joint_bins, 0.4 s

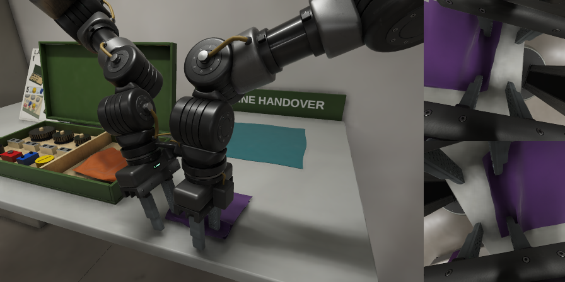R joints 57 4 -119 100 -64 -38 90, 276 -59 20, 0 0 -100, 100 9 0, 42. L joints 53 14 -118 106 -39 -43 78, 265 30 23, 3 -29 -96, -100 -9 0, 42. Torso joints 944. Base. Camera -8 -280 367, 73 53 -42, 58 -82 -2

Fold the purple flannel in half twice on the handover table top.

129 128 129 127 128 129 126 99 128 128 128 127 128 129 127 98 128 128 128 128
